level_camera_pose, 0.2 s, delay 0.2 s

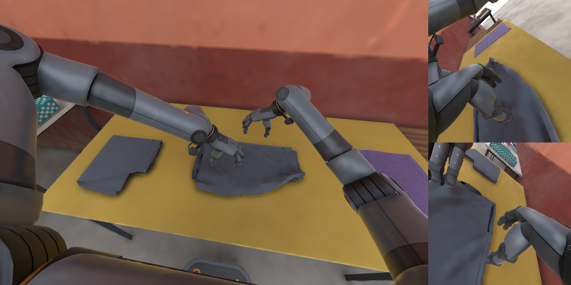R 188 506 507, 2 100 -1, -93 2 37, 74, tips 16 2 124, 28 92 125, 6 92 125, -17 92 121. L 43 503 338, 0 100 -2, -100 0 3, 73, tips 17 -2 124, 28 -92 125, 6 -92 125, -17 -92 121. Base. Head 9 49. Camera 827, 0 75 66, 100 0 0
R547627377502600499407502537074t500500500i500500500m500500500r500500500 L511626335500600498400500503073t500500500i500500500m500500500r500500500 B500500500 E500500

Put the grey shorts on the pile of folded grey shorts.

R541635378502600499404502529074r500501500 L520634332500600499401500510074
